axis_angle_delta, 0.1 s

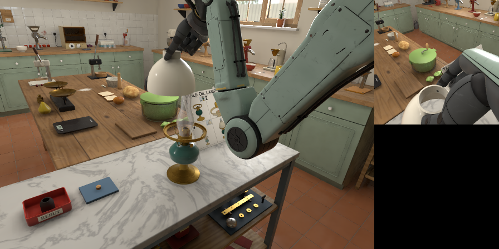R 632 14 510, 48 37 -80, 60 -80 0, 32, tips 19 21 149, 20 90 150, 8 54 76, -13 51 67. Camera -26 415 614, 74 -53 -41, -56 -82 4

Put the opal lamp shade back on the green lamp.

position: 0.8 -4.5 -1.3; rotation: -0.08 0.01 -1.00 6.0; gripper: 1.7; thumb: 0.3 3.4 -0.9; index: 0.5 -3.3 -0.9; middle: 0.0 0.0 0.0; ring: 0.0 -0.1 0.1
